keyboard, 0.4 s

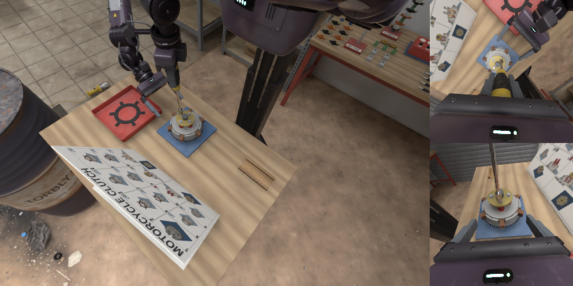R -153 603 488, 64 54 -55, -65 0 -76, 110. L -106 428 449, 0 100 0, 8 0 100, 29. Base. Camera 1539, 4 88 47, 100 -4 0

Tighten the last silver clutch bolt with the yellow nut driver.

L> f3 x29
